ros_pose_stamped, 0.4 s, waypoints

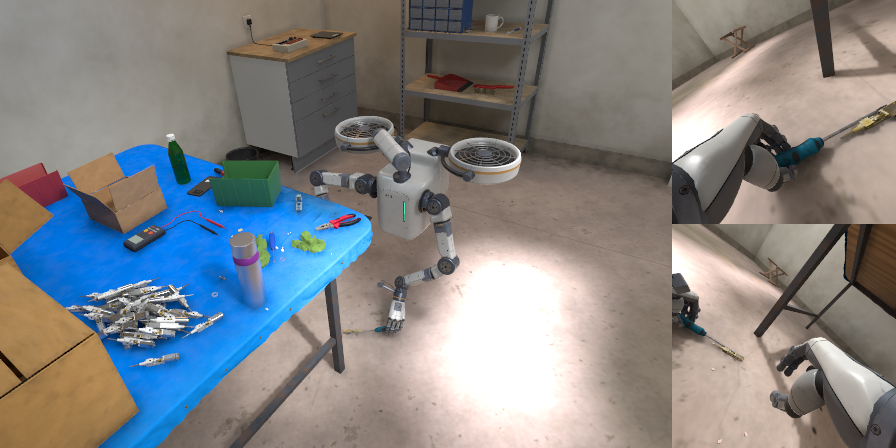R 292 -239 214, 30 18 -94, 82 46 34, 30, tips 15 24 124, 23 69 125, 6 69 125, -10 40 66, -21 39 59. L 318 90 33, 25 -16 -95, -86 -50 -14, 21, tips 16 -27 124, 20 -64 125, 5 -62 125, -12 -60 122, -27 -60 109. Camera 1585 867 1658, -64 -52 -56, -59 80 -8
right_pose: {position: {x: 0.2918, y: -0.2389, z: 0.2142}, orientation: {x: 0.494, y: 0.851, z: 0.153, w: 0.085}}
right_gripper: {position: 0.0304}
right_thumb: {thumb_x: 0.0151, thumb_y: 0.0237, thumb_z: 0.1239}
right_index: {index_x: 0.0233, index_y: 0.0690, index_z: 0.1253}
right_middle: {middle_x: 0.0060, middle_y: 0.0693, middle_z: 0.1254}
right_ring: {ring_x: -0.0097, ring_y: 0.0401, ring_z: 0.0663}
right_little: {little_x: -0.0210, little_y: 0.0390, little_z: 0.0595}
left_pose: {position: {x: 0.3183, y: 0.0902, z: 0.0329}, orientation: {x: 0.851, y: -0.502, z: 0.153, w: 0.005}}
left_gripper: {position: 0.0211}
left_thumb: {thumb_x: 0.0158, thumb_y: -0.0269, thumb_z: 0.1245}
left_index: {index_x: 0.0199, index_y: -0.0636, index_z: 0.1252}
left_middle: {middle_x: 0.0046, middle_y: -0.0625, middle_z: 0.1255}
left_ring: {ring_x: -0.0121, ring_y: -0.0605, ring_z: 0.1219}
left_little: {little_x: -0.0272, little_y: -0.0597, little_z: 0.1092}

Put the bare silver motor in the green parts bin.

right_pose: {position: {x: 0.2918, y: -0.2389, z: 0.2132}, orientation: {x: 0.496, y: 0.850, z: 0.154, w: 0.084}}
right_gripper: {position: 0.0303}
right_thumb: {thumb_x: 0.0150, thumb_y: 0.0238, thumb_z: 0.1239}
right_index: {index_x: 0.0227, index_y: 0.0693, index_z: 0.1256}
right_ring: {ring_x: -0.0100, ring_y: 0.0397, ring_z: 0.0668}
right_little: {little_x: -0.0208, little_y: 0.0389, little_z: 0.0596}
left_pose: {position: {x: 0.3086, y: 0.0831, z: 0.0329}, orientation: {x: 0.851, y: -0.503, z: 0.153, w: 0.006}}
left_gripper: {position: 0.0074}
left_thumb: {thumb_x: 0.0166, thumb_y: -0.0519, thumb_z: 0.1164}
left_index: {index_x: 0.0198, index_y: -0.0473, index_z: 0.1193}
left_middle: {middle_x: 0.0042, middle_y: -0.0586, middle_z: 0.1243}
left_ring: {ring_x: -0.0123, ring_y: -0.0588, ring_z: 0.1206}
left_little: {little_x: -0.0271, little_y: -0.0597, little_z: 0.1092}
